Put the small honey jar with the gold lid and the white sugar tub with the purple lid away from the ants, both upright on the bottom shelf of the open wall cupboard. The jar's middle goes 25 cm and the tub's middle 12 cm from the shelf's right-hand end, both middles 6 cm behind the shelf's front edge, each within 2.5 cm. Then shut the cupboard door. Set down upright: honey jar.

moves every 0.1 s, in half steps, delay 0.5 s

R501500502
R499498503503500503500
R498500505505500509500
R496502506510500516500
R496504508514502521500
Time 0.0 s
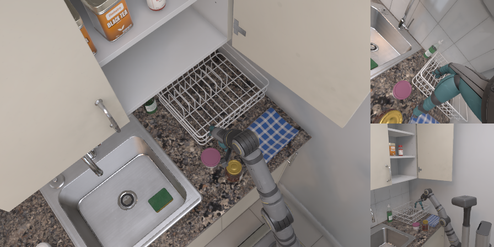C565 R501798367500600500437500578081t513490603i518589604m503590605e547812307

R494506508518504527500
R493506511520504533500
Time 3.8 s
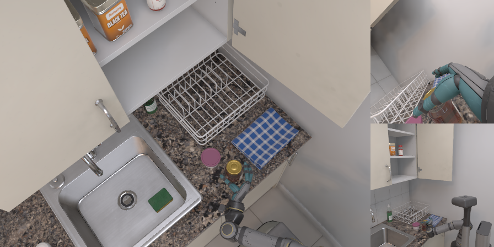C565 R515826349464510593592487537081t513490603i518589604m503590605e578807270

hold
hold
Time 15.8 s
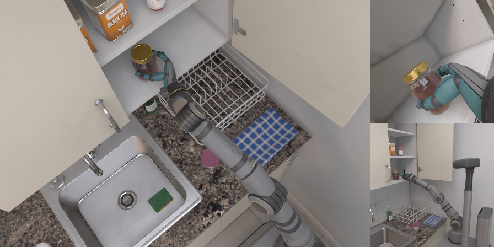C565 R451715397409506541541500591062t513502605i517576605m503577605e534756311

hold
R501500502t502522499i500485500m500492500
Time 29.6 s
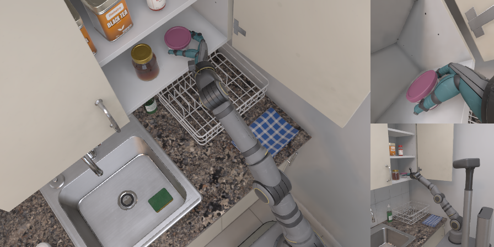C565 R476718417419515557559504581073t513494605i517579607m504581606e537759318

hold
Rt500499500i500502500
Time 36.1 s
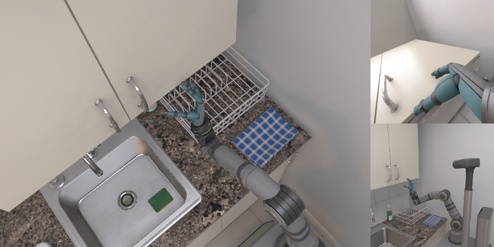C565 R473730375423437508552444564081t513492604i518584606m503587605e542748303

R530522466
R536526458
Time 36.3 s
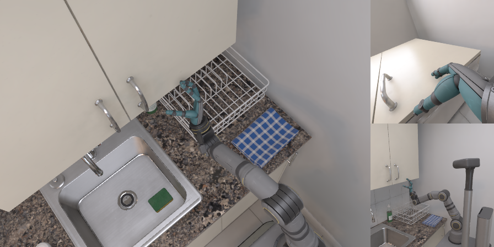C565 R472730376422438508552443564081t513492604i518584606m503587605e541749303

R539530454
R538530457
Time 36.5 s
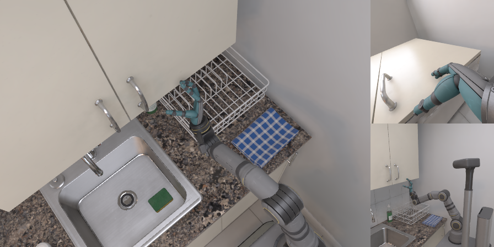C565 R472730376422438508552443564081t513492604i518584606m503587605e542749303

R533524463
R526518472
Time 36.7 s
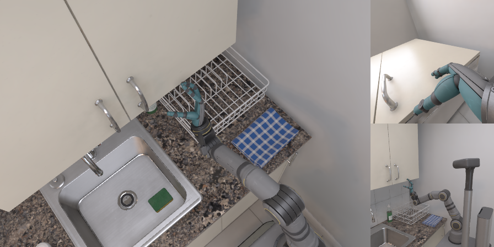C565 R473731375422438508552443564081t513492604i518584606m503587605e543748302

R517510483
hold
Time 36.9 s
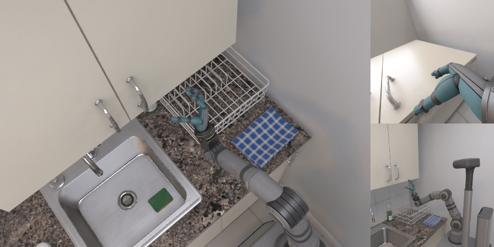C565 R476734371422438508552443564081t513492604i518584606m503587605e545746300

hold
R501500502
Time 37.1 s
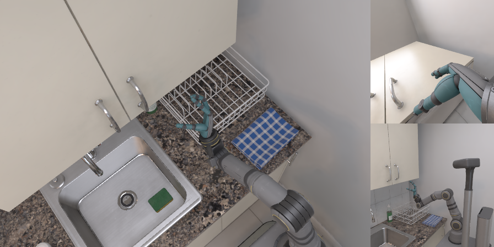C565 R479736367422438508552443564081t513492604i518584606m503587605e547745298

hold
hold
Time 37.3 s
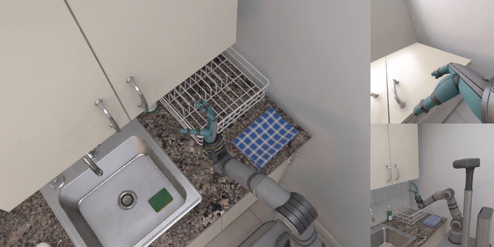C565 R482738364422438508552443564081t513492604i518584606m503587605e549744296

hold
hold
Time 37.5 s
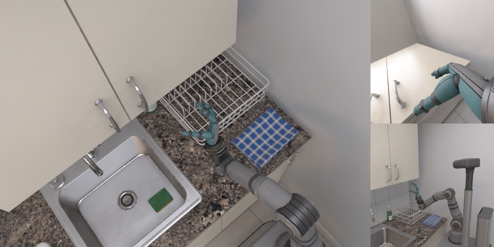C565 R483739363422438508552443564081t513492604i518584606m503587605e549744295

hold
hold
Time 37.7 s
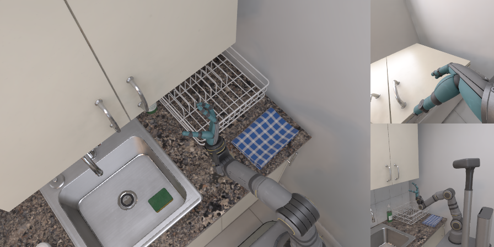C565 R483739363422438508552443564081t513492604i518584606m503587605e549744295

hold
hold
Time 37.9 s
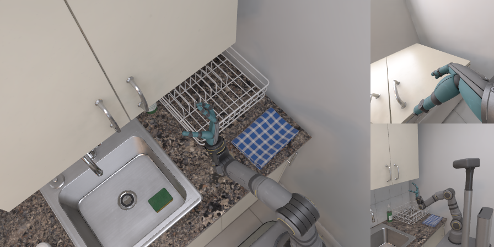C565 R483739363422438508552443564081t513492604i518584606m503587605e549744295

hold
hold
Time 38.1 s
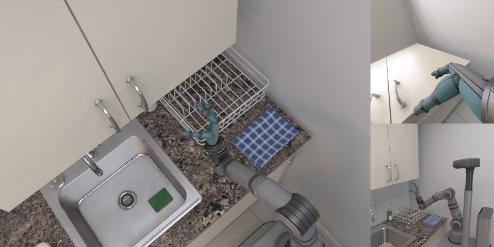C565 R483739363422438508552443564081t513492604i518584606m503587605e549744295

hold
hold
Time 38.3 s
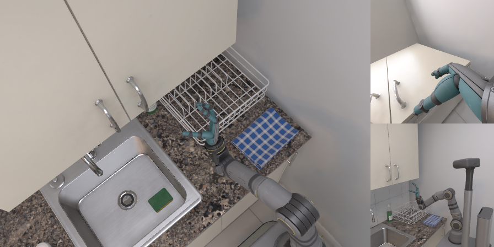C565 R483739363422438508552443564081t513492604i518584606m503587605e549744295

done
